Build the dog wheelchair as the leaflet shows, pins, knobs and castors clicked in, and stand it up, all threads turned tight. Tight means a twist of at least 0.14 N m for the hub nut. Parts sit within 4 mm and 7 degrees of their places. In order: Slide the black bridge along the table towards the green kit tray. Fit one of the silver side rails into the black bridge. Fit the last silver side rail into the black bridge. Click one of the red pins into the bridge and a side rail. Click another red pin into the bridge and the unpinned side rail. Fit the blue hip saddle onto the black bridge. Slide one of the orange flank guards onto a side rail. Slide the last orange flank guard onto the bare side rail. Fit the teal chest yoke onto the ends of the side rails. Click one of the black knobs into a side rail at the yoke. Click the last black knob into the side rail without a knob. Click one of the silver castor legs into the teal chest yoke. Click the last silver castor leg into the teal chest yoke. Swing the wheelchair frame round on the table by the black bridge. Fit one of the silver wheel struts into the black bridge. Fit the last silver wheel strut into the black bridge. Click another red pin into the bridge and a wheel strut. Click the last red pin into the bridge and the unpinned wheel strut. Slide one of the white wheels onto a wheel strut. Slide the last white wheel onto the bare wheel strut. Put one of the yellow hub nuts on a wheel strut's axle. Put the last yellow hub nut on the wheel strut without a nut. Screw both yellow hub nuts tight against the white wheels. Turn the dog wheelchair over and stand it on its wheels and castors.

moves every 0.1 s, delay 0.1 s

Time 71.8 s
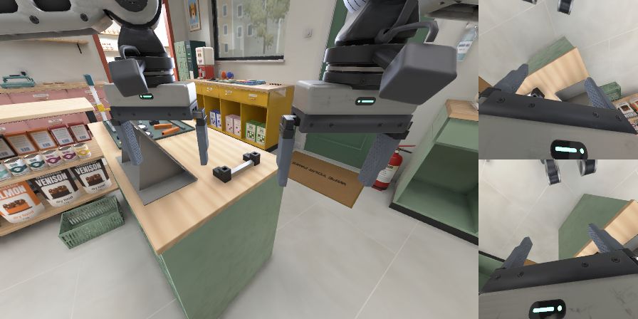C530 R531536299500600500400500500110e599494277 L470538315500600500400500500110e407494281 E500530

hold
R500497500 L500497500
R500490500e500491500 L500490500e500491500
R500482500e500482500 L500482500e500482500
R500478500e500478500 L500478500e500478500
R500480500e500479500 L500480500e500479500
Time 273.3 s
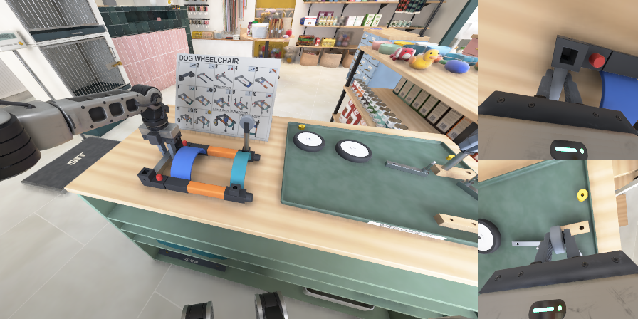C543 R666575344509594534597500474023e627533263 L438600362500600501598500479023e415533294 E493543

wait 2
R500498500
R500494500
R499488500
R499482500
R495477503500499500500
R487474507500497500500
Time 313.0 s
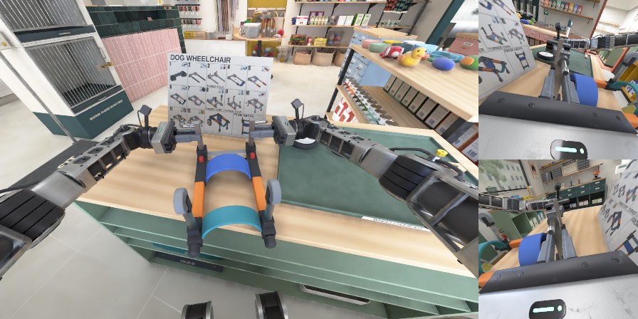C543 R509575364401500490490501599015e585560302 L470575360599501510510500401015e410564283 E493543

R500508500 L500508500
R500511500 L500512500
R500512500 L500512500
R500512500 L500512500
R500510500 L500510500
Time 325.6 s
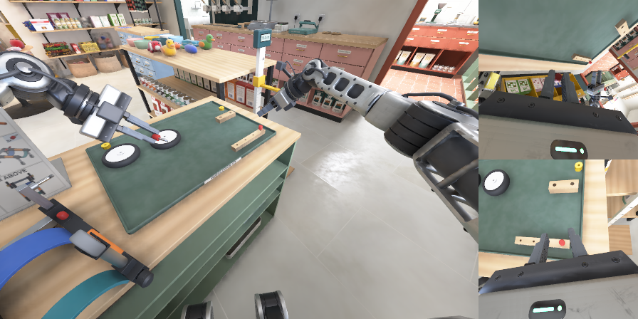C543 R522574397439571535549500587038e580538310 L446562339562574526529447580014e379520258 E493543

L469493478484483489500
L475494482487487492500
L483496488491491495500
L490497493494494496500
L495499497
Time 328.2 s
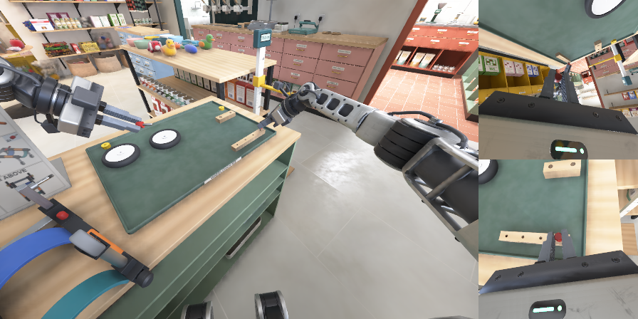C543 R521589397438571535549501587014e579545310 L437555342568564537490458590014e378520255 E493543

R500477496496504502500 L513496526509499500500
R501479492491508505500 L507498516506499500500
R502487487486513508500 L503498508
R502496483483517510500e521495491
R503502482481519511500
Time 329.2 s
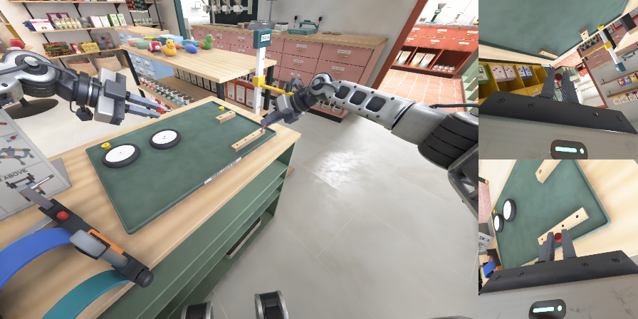C543 R523580384435570529575551543014e593540304 L445553357567556548490443582014e382521264 E493543

R503503482479518509500
R502503482479518509500
R502503482479518508500
R502503482478518507500
R503502482478518507500
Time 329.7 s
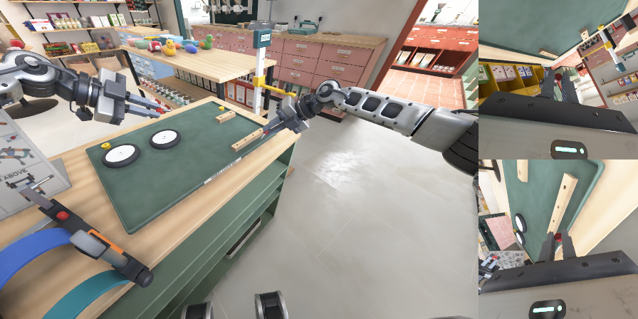C543 R525581374433570525571570494014e600539300 L445554357567557548490443582014e382521264 E493543

R503502483478518508500
R502503483478518508500
R502503482478518507500
R502503482477517506500
R502503482477517506500
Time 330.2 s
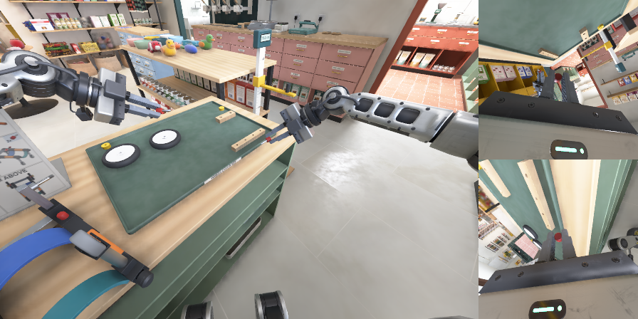C543 R526583365431570519550566444014e606538295 L445554357567557548490443582014e382521264 E493543

R503503483477517506500
R502502483478517506500
R502502484479516505500
R502502486481514504500
R502501490486510503500
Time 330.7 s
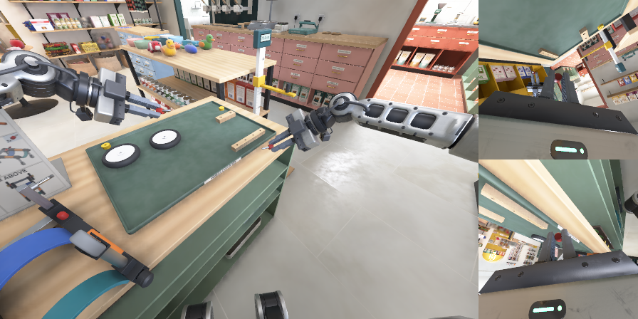C543 R527584355428569513521539410014e610537291 L445554357567557548490443582014e382521264 E493543

R500501494492506502500
R500501497496502500500
hold
R500500500500500500500
hold
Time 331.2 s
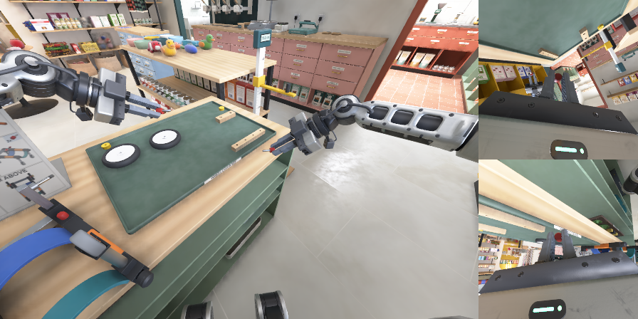C543 R527585352428568510510525404014e611537290 L445554357567557548490443582014e382521264 E493543

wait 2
B500500505
B500500514
B500500524
R499500500 L499500499 B500500533
B500500542
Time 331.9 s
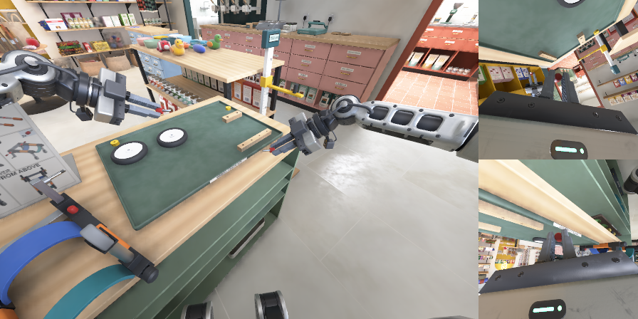C543 R527585352428568510510525404014e612537289 L445554357567557548490443582014e382521265 E493543

L499500500 B500500550
B500500558
R499500500 B500500565
L499500499 B500500570
B500500575
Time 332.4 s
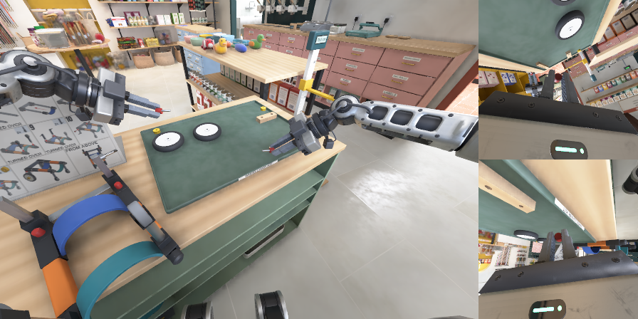C543 R527585352428568510510525404014e613537287 L444554357567557548490443582014e383521267 E493543

B500500578
B500500581
B500500582
B500500582
B500500580
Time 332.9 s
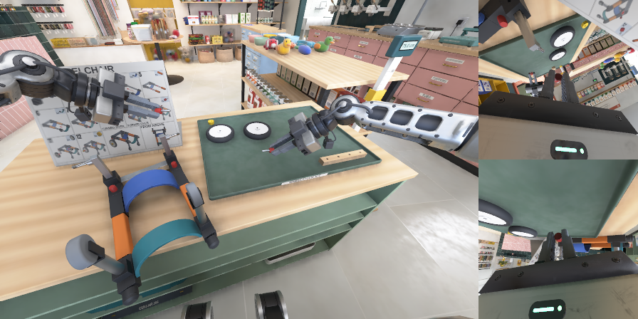C543 R527585352428568510511525404014e613537287 L444554357567556548490443582014e383521267 E493543

B500500577
B500500574
B500500569
B500500563
B500500557
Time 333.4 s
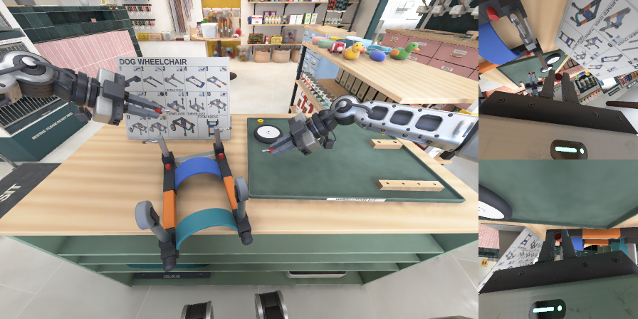C543 R527585352428568510511525404014e612537288 L444554357567556548490443582014e383521266 E493543

B500500549
L501500501 B500500541
R501500500 B500500531
B500500522
L501500500 B500500512
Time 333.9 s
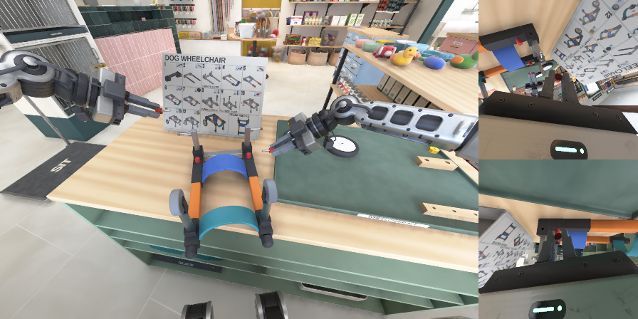C543 R527585352428568510510525404014e611537290 L444553357567556548490443582014e382521264 E493543

R502500500
hold
L501500500
hold
hold
R500500505 L500493500
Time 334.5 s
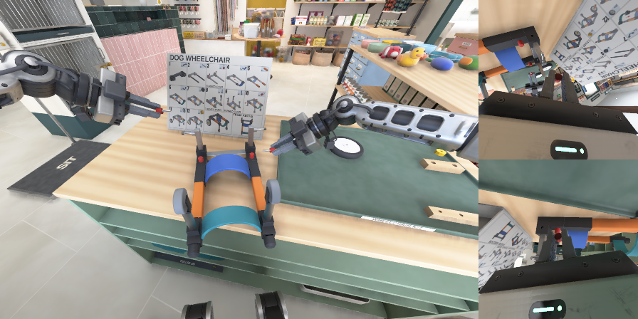C543 R528585352428568510510525404014e611537290 L445554357567557548490443582014e382521264 E493543

R501500511 L500483500499500500500
R501499521 L499468500
R501501529501500500500 L499455500498500500500
R498508527 L498446501497500500500
R495515520 L498444501496501500500
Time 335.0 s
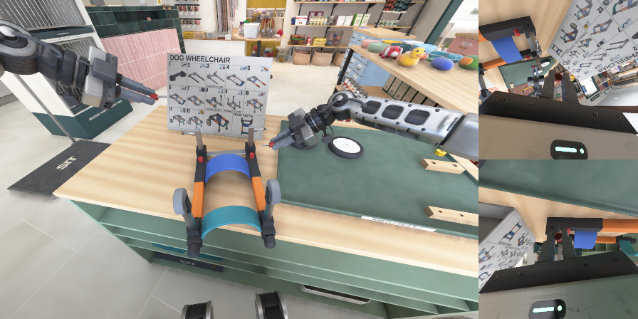C543 R528585361428568510511526404014e606538295 L444541357567557547490445583014e383516264 E493543

R492519511 L497448500494501500500
R492519504 L496459500490501500500
R495513500 L495490500486500499500
L494523500484500498500
L494543500488500498500
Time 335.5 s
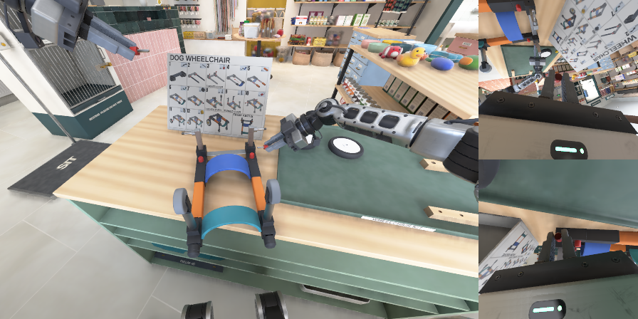C543 R525593366428568511510526404014e600542299 L443519357568564536491458590014e390506270 E493543

L497546499494500499500
L499544499497499500500e493515498
L499542500498500500500e495513499
L499542500498500500500e496514500
L500542500e496516500
